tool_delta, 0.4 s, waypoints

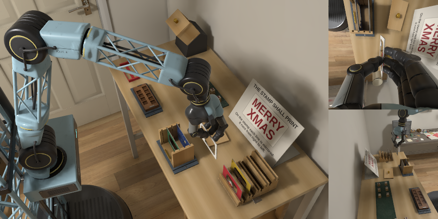R 82 923 705, 16 99 6, 90 -17 41, 0, tips 0 -12 175, 30 9 178, 0 9 178, -30 9 178. Base. Camera 1163, -6 75 66, 100 7 0

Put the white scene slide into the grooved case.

R623392510501501500500t500508497i500497499m500498499r500496498 B500500500
